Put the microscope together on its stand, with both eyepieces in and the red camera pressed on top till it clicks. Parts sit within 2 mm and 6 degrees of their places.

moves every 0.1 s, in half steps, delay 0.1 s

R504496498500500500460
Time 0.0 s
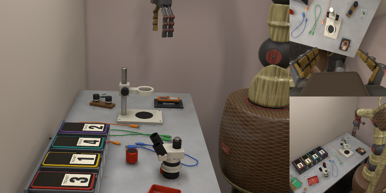C521 R521572632499600500469500595132e608468585

R500500490500500500460
R495504480500498500460
R489510460500494500500
R482514441500486500500
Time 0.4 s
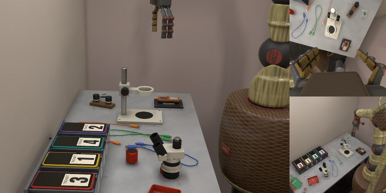C521 R519574628500600500467500594126e608468584

R475520423500472502460
R471524411500456502460
R471526409498444500464
R469526411498438500500
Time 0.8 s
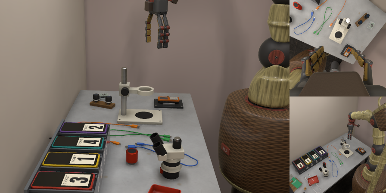C521 R513579610500600501441499581092e605469582

R469526415498436500500
R471524415498436502500
R471524415498436502500
R471524415498436502500
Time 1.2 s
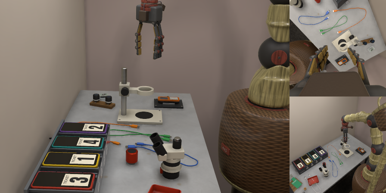C521 R505585592500600501411499546074e599470579

R473526415498436500500
R477526413498436500500
R485526412498436500500
R497526412498436502500
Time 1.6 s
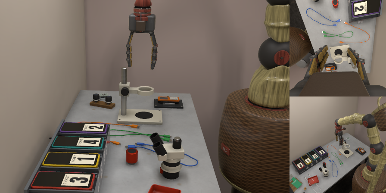C521 R500591574500600501400500501074e593472575

R509528412498436502500
R519526413498436500500
R523526415498436500500
R527528415498436500500
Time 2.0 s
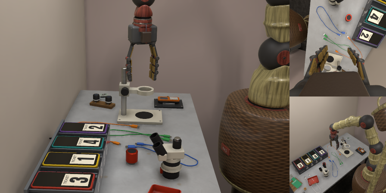C521 R502597555500600501411500455074e591474569

R531528417498436500500
R535526419498436500500
R537526419498436500500
R539524421498438498500
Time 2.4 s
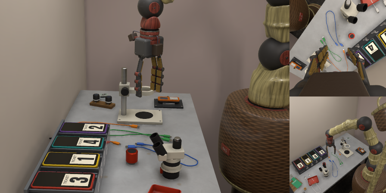C521 R509604537499600501441501419074e591474563

R541526422498438498500
R541526422496436498500
R545526422496438500500
R547526420498440500500
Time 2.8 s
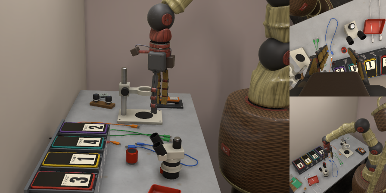C521 R517610519500600501483501401074e591476557

R547526422498450500500
R541526426498464498500
R534526441498480498500
R524526457498492500500
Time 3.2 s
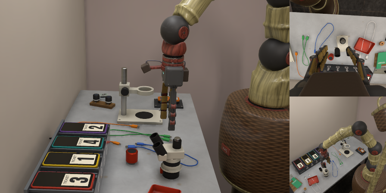C521 R526616503500600501512501401074e590478549

R515524477498498500500
R508518492
R502510500
hold
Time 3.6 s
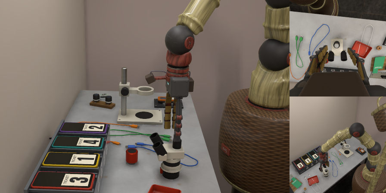C521 R527621500500600501513501401074e589480546

R502498504
hold
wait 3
R502494504
hold
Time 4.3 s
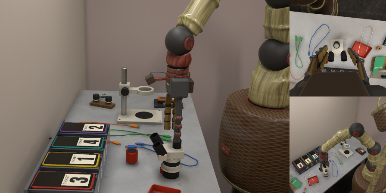C521 R527621500500600500513500401074e589480546

hold
R502496504
hold
R502498504
R502508504
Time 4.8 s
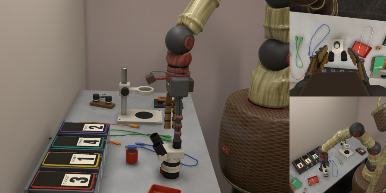C521 R528621500500600500513500401074e589480547

R504520506
R504536508
R504548508
R504552506
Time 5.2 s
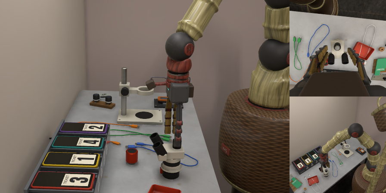C521 R528628501500600500513500401074e586483544

R502546504
R500534502498500502500
R502526504
R502518504
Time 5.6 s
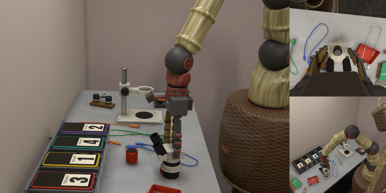C521 R528637501500600500513500401074e582486541

R502512502
hold
hold
hold
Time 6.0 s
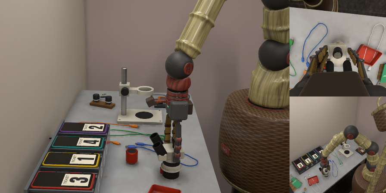C521 R528639501500600500513500401074e581487540

R502496504500500500460
R500498504500500500460
R500498502500500500460
hold
R502496502500500500460
R502496504500500500460
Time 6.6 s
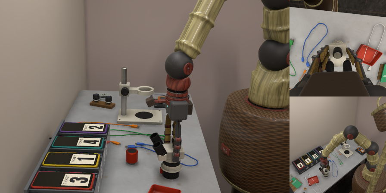C521 R528639501500600500513500401058e581487540

R502496504500500500460
R502496504500500500490
R502494502500500500490
R502482502500500500490
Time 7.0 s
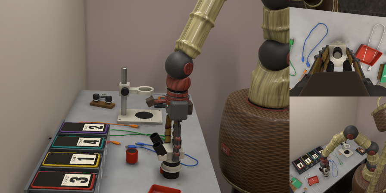C521 R528639501500600500513500401057e581487540

R502466504
R496436508498506502500
R495414518498516502500
R493402536500534502500
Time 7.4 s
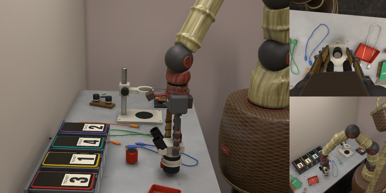C521 R528630503500600500507500400057e586483545

R490408550500548502500
R486426559500558502500
R484442563500564502500
R482452563500566502500
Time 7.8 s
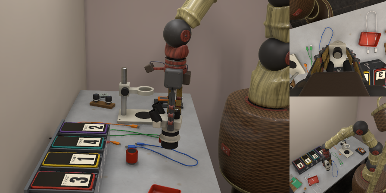C521 R526616514500600500468500405057e593476555

R484456565500564500500
R486460569502564500500
R485462571502564502500
R485466573502564502500
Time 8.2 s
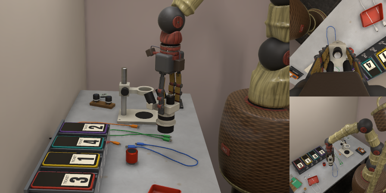C521 R523609528500600500428500430057e597474562

R485468573502566502500
R483470573502566502500
R483472573502564502500
R485476575502564500500
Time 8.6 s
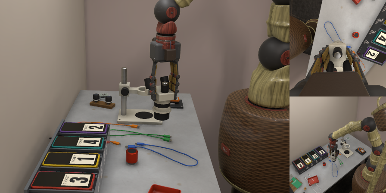C521 R519605543500600499404500471057e600472567

R485476575502564500500
R483476575502564502500
R483476575502566502500
R483478575502566500500
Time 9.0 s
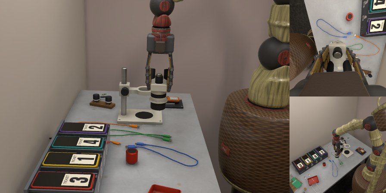C521 R516602558500600499402500518057e601472571

R483480575502564500500
R483480575502564500500
R485480575502564500500
R485478575502564500500
